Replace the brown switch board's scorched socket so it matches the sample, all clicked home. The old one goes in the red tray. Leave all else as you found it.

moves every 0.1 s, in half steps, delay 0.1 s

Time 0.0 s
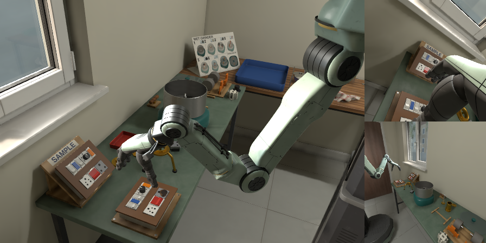C532 R473655422500600500417500555115t519487648i527625649m505626650r484626645e563655427

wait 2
Ri501500500m501500500r500488501
Ri502500500m502500500r500451492
Ri503500500m502500500r502430465
Rm502500500r503441438
Rr503473446
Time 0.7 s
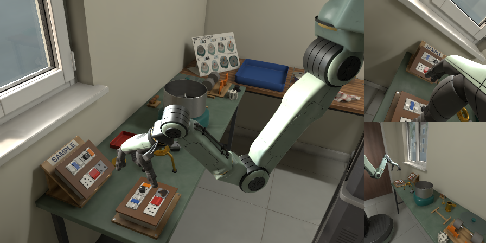C532 R473655422500600500417500555115t519487648i530625649m507626650r484562623e563655427

Rr501495471
Rr500500491
Ri500499500
R499492490503490506500t500504501i500494501m500496500r500500499
R497478472508476513500t500507501i500491501m500493500
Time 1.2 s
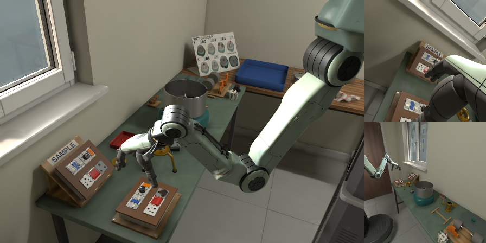C532 R473655422499600500416499554115t519487647i530624649m508626650r487548580e563655427

R496466454511462521500t500510501i500489500m500490500
R495458444510452529500t500510500i500490500m500490500
R495454440508446533500t500510500i500490500m500489500
R495454440506444534500t500510500i500490500m500489500
R495456442500442536500t500510500i500489500m500489500
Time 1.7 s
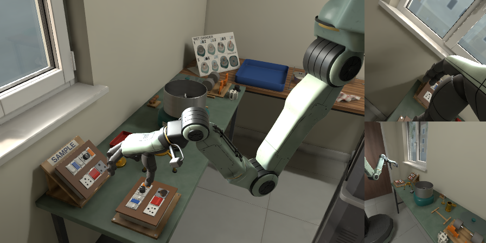C532 R470644408474596504405473514087t520502649i530607650m508610650r486548580e570658427

R495456446496442537500t500511500i500489500m500489500
R499462456494452531500t500511500i500489500m500489500
R498472466493462523500t500510500i500489500m500489500
R498482480494476515500t500510500i500489500m500489500
R499494492t500509500i500489500m500489500
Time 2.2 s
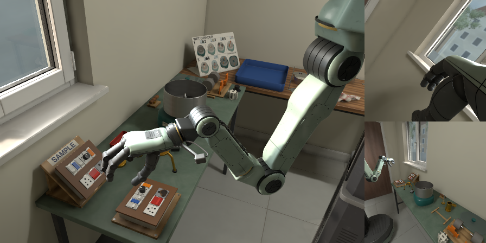C532 R469633394450586485418448474053t520519649i530589650m508592650r486548580e578661432

R500500498498498500500t500510500i500495500m500490500
Rt500510500i500496500m500495500
Rt500503500m500496500
Rt500504500
Rt500504499i500497499m500496499r500500499
Rt500501500i501500500m500499500r500501500 B500500499
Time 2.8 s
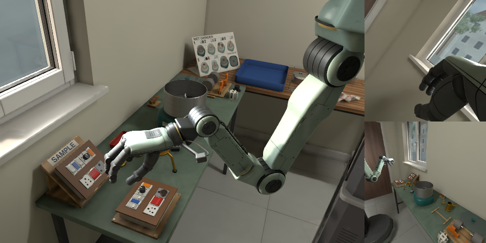C532 R468633394450585483420447473030t520530649i530580650m508580650r486548580e579661432

Rt500501500 B501500495
Rt500499500i500501500m500501500r500500501 B501500490
R498500502 B502500486
B503500481
B504500477
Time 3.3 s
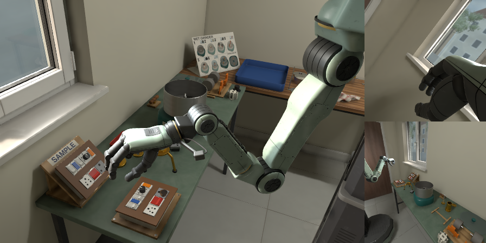C532 R467633398449585484419447475028t520532648i531579650m508579650r487549580e579661434

R500500502 B504500473
B504500468
B505500464
B506500461
B506500457
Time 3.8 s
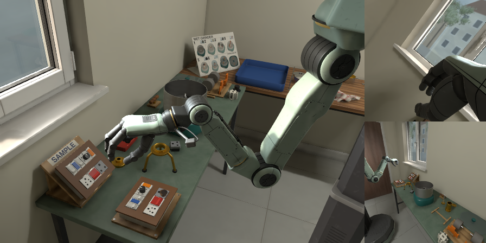C532 R463633417448585490417447485028t520532648i531579650m508579649r486548580e577661440

R498500502 B507500453
B507500450
B508500447
B508500444
B508499441
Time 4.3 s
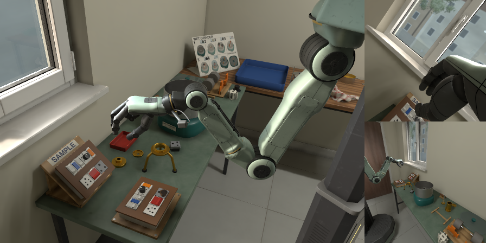C532 R460633450447585500415447500028t520532648i531579650m508579650r486548580e577661451

B509499438
B510499437
R502500502 B509499436
B509499434
B510499433
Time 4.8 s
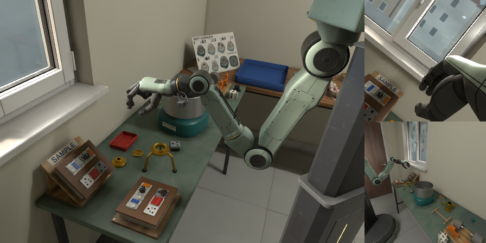C532 R466633491449585513418447521028t520532648i531579650m508579649r486548580e580661464

B510499432
B510499432
B510499431
B510499431
B510499432
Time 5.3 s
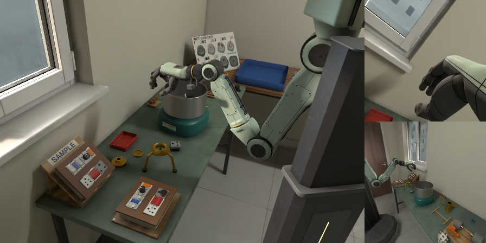C532 R484633534454585526426447542028t520532648i531579650m508579650r486548580e587661478

B510499432
B510499433
B509499434
B509499436
B509499438
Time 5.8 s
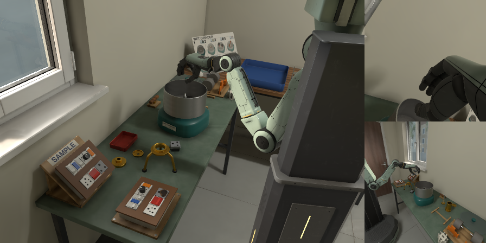C532 R512633570462585537440447560028t520532648i531579650m508579650r486548580e597661489

B509499440
B508499442
B508499445
B507499448
B507499451
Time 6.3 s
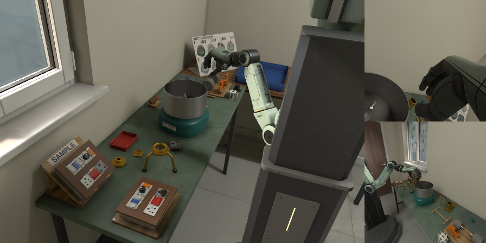C532 R544633595472585545455447572028t520532648i531579650m508579650r486548580e608661496

B506499454
R498500500 B506499458
B506499461
B505499465
B504499470
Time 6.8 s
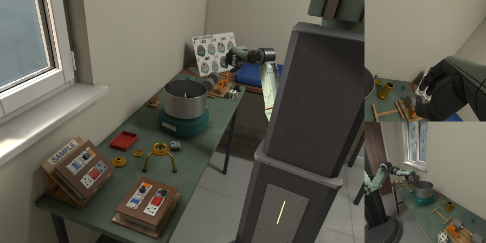C532 R572633608480585549468447579028t520532648i531579650m508579649r486548580e617661500

B503499474
B503499478
B502499482
R498500498 B502499486
B501499491
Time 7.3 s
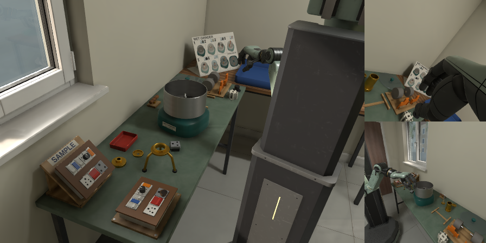C532 R587633613485585551476447581028t520532648i531579650m508579649r486548580e622661502

B501499496
hold
hold
B500500500
B500500501
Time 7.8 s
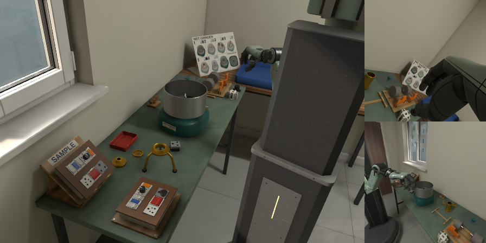C532 R590633614486585551477447582028t520532648i531579650m508579650r486548580e623661502

B501500505
B502500511
B503500517
B503500523
R498500500 B504500527
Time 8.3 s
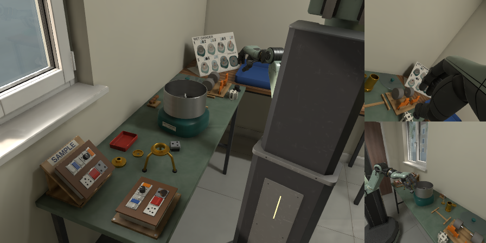C532 R585633614484585550474447581028t520532648i531579650m508579649r486548580e622661502

B505500531
B506500536
R500500500 B507500541
B507500545
B508500548
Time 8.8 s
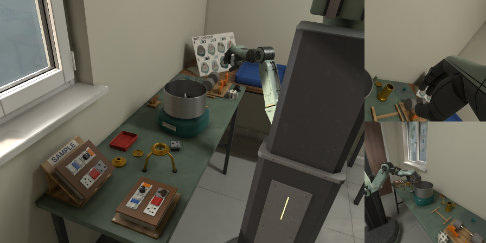C532 R566633610477585548464447577028t520532648i531579650m508579649r486548580e618661505

B509500552
B509500556
B509501560
B510501562
R498500498 B511501564
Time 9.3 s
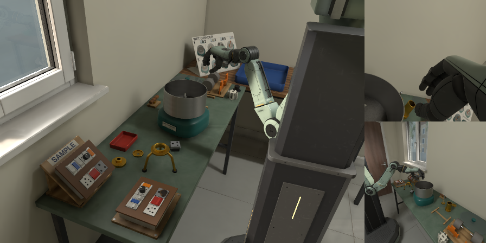C532 R538633601468585542449447568028t520532648i531579650m508579649r486548580e611661508

B511501567
B511501569
B512501569
B512501570
B512501572
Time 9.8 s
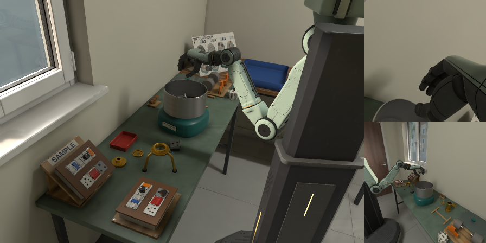C532 R507633581458585533433447553028t520532648i531579650m508579649r486548580e602661510

B511501571
B511501570
B512501570
B512501569
B511501567
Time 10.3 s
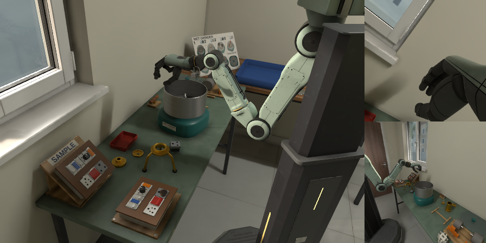C532 R482633553451585520422447533028t520532648i531579650m508579649r486548580e591661510

B510501565
B510501563
B510501560
B510501557
R500500502 B509501553
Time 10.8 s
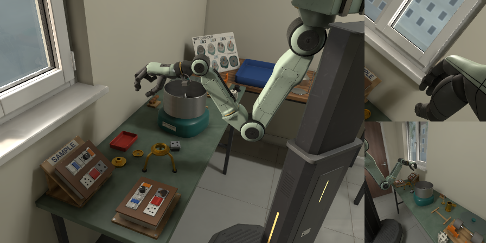C532 R466633522448585508416447513028t520532648i531579650m508579650r486548580e582661507

B508500550
B508500546
B507500542
R500500502 B506500538
B506500534
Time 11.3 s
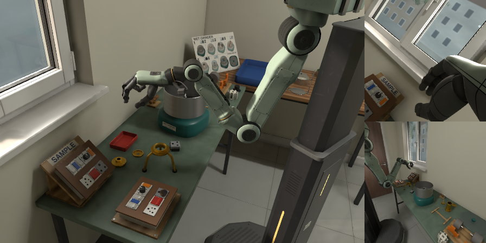C532 R459633497447585498415447497028t520532648i531579650m508579649r486548580e576661504

B505500529
B504500524
B503500519
B502500515
R500500502 B502500510
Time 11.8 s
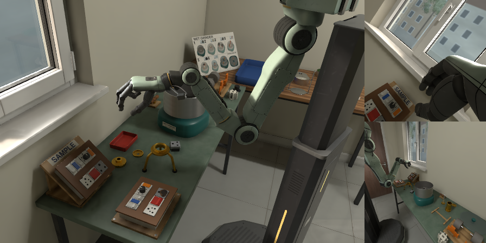C532 R457633484448585493416447489028t520532648i531579650m508579649r486548580e573661501

hold
hold
hold
hold
R514514482500504504500
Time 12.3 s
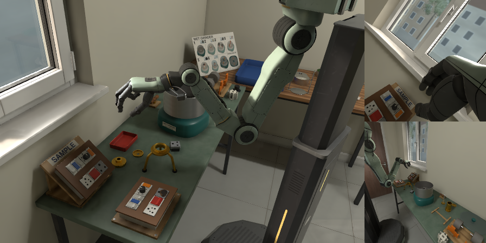C532 R457633482448585492416447488028t520532648i531579650m508579649r486548580e572661501

R528532466499510508500
R539544453499514510500
R545550444499516510500
R547552444499516510500
R546552446499516510500
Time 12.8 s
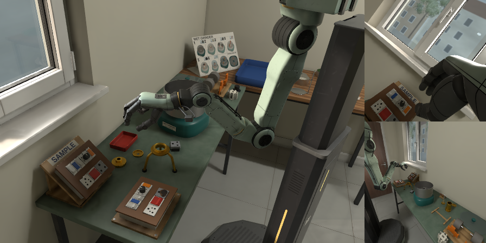C532 R466643471441581498419441498028t520532648i531579650m508579650r486548580e588664500

R544552448501516508500
R548554446501516506500
R550556446500516504500
R551558443500516504500
R555564443500516502500
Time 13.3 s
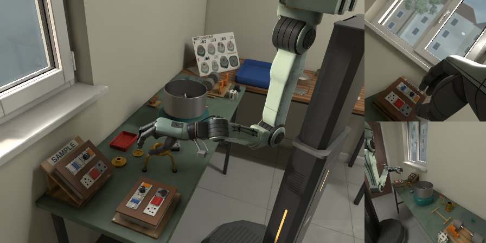C532 R479658456436576509425435510028t520532648i531579650m508579650r486548580e601665504

R559566440500518500500
R561568440500518498500
R563568442499518494500
R562568446497518492500
R553558453497514492500
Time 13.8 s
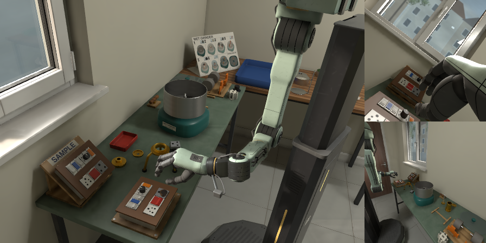C532 R496677440438576519428435523028t520532648i531579650m508579650r486548580e599665502

R540544467499510492500
R526528481499508492500
R509512493
R500502498
hold
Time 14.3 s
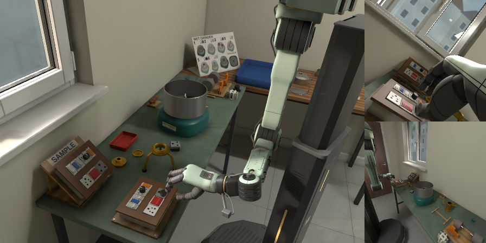C532 R504685434442578523427438529028t520532648i531579650m508579650r486548580e596664495

R500500500
R498514500500500504500
R496538502505500511500
R495558505508500519500
R493568505509500523500
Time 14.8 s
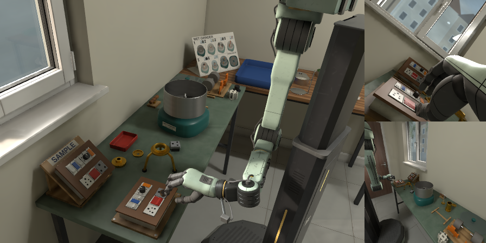C532 R504691434438574525431433527028t520532648i531579650m508579650r486548580e596664495

R490568503509498521500
R485554506506498515500
R479534509503500510500
R479518509
R481506506
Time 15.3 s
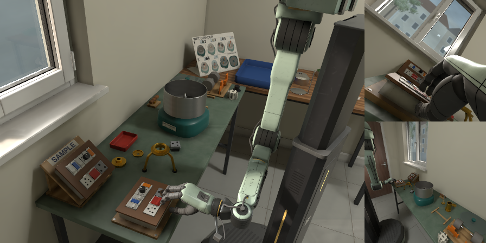C532 R499705436427562529442421522028t520532648i531579650m508579650r486548580e594664491

R485498506500500500500
R491492505
R494490503
R496488500t500501500
R496486500t500503500
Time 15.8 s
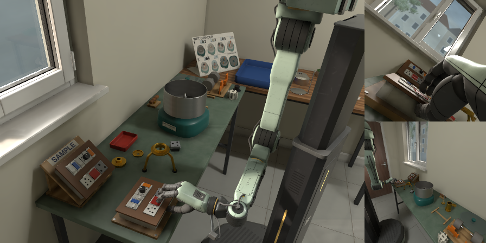C532 R496704437427562529442421522030t520530649i531579650m508579650r486548580e593664491

R496484502
R496480502t500507499
R494476503t500511498
R495478505t500512498
R495480505
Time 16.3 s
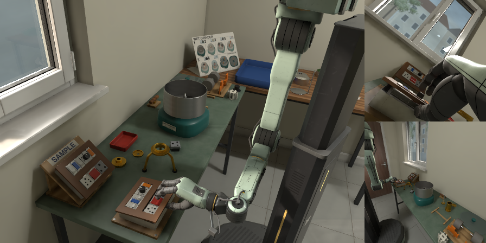C532 R495699437427562528442422522031t519529649i531579650m508579649r486548580e594664492

R494488503t501507499
hold
Rt501501500
Rt500499500
Rt500500501i500499500m500499500
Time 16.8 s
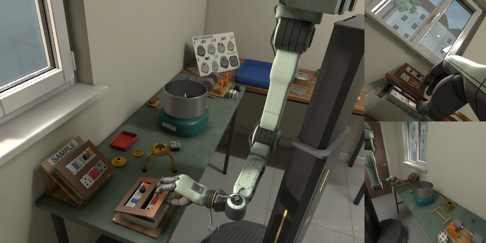C532 R494696438427562529442421522022t520538648i531579650m508579650r486548580e594664493

R500498500t500502500i500496500m500496500
Rt500503500
Rt500504500i500496500m500496500
Ri500496500m500496500
Rt500503500i500496500m500496500
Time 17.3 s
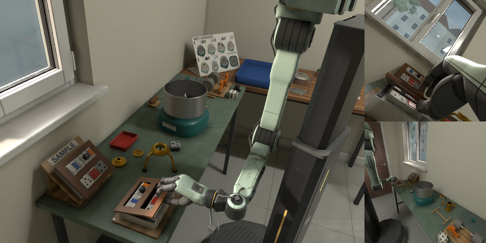C532 R494696438427562529442421522016t520540648i531575650m508575650r486548580e594664493

Rt500504500i500496500m500496500
Ri500496500m500496500
Rt499501500i500495500m500496500
Rt499498500i500495500m500495500
Ri500499500m500495500
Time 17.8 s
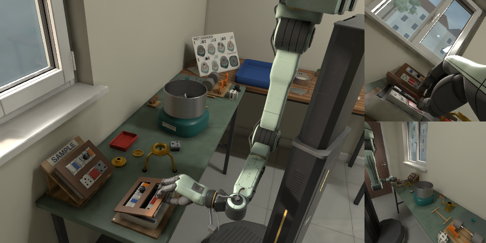C532 R494696438427562529442421522007t520542649i531569650m508569650r486548580e594664493

Ri500501500m500495500
Rt501511497i499496498m500498498r500500498
Rt502520494i499492497m500495496r500500496
Rt503526491i498489496m499492495
Rt502522492m499490495r500500496
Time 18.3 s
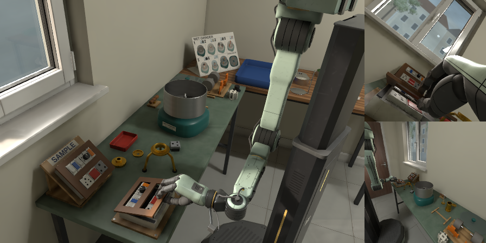C532 R494696438427562529442421522004t520543648i531567649m508567649r487548577e594664493

R500498500i498489496r500500497
Rr500500497
R500498500r500501497
hold
R500498500r500501497
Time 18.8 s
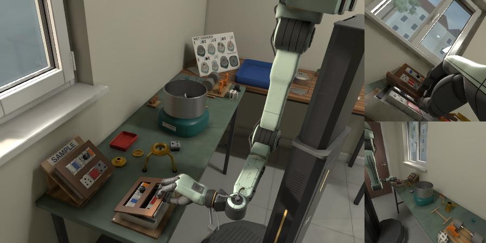C532 R494696438427561529443421522003t520544648i531566649m508567649r486549572e594664493

hold
R500498500r500501497
hold
R500498500
R500496500r500501498
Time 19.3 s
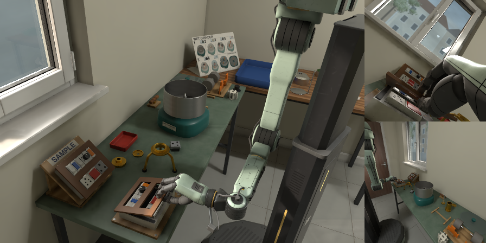C532 R494695438427562529443421522003t520544648i531566649m508567649r486551569e594664493

hold
hold
R500496502
R494480503
R485464506
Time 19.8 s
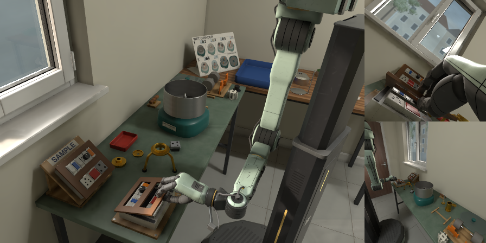C532 R494694438427562529442421522003t520544648i531566649m508567649r486551567e594664493

R477454509
R473450511
R477440509
R485430506t502517494i497488495m499489494
R494434503
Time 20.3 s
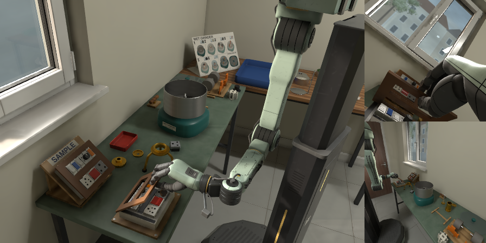C532 R488679440427562529442422522001t520547647i531567650m508567650r486551567e594664494

R498446502
R500470500
R500492500
hold
hold
